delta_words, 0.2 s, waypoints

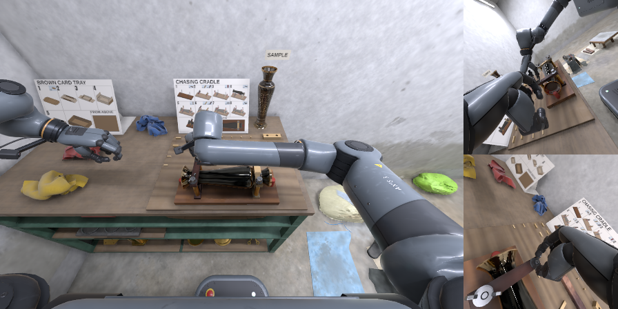R -133 436 401, -1 100 0, -54 -1 84, 5, tips 10 32 123, 25 62 124, 6 44 74, -13 41 66. L -381 378 330, 26 96 3, -95 26 -16, 8, tips 17 -29 107, 25 -64 109, 6 -44 75, -13 -40 66. Base. Head 0 47. Camera 603, 0 73 68, 100 0 0

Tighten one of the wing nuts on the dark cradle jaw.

R right 1 cw 1 open 2t507500501i500501500m500500500r500500500 L right 1 up 1 tipleft 1 close 1t500500500i500501500m500500500r500500500 B500500499
